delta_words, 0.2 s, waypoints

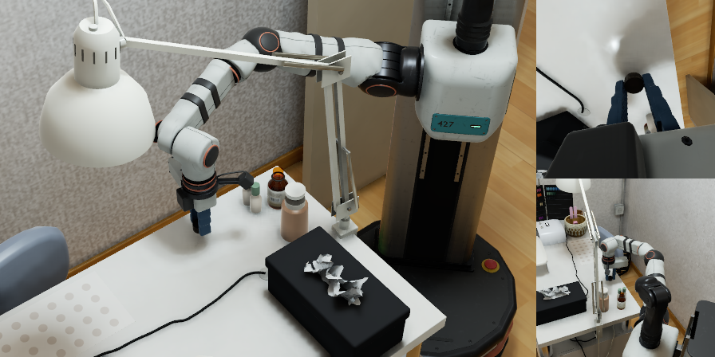R -132 1302 1164, 0 100 0, -49 0 87, 26. Camera 1348, 0 71 71, 100 0 0

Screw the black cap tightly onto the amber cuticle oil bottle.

R up 9 close 26
